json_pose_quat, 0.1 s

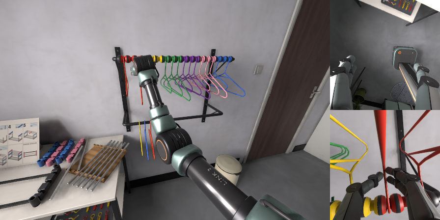R 827 -279 570, 95 -24 -20, 25 97 6, 5, tips 0 -12 145, 12 9 147, -12 11 147. L 350 400 353, 0 0 -100, 0 -100 0, 126, tips 0 75 145, 12 -74 147, -12 -74 147. Base. Head -30 23. Camera 134 -45 642, 80 -46 -39, -50 -87 0
{"right": {"position": [0.827, -0.279, 0.570], "rotation": [0.628, 0.119, 0.767, -0.056], "gripper": 0.005, "thumb": [0.000, -0.012, 0.145], "index": [0.012, 0.009, 0.147], "middle": [-0.012, 0.011, 0.147]}, "left": {"position": [0.350, 0.400, 0.353], "rotation": [0.002, 1.000, 0.000, -0.002], "gripper": 0.126, "thumb": [0.000, 0.075, 0.145], "index": [0.012, -0.074, 0.147], "middle": [-0.012, -0.074, 0.147]}, "base": [0.000, 0.000, 0.000], "head": [-0.525, 0.402]}

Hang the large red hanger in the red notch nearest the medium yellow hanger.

{"right": {"gripper": 0.013, "thumb": [0.000, -0.016, 0.145], "index": [0.012, 0.015, 0.147], "middle": [-0.012, 0.016, 0.147]}, "left": {"position": [0.350, 0.401, 0.353]}}
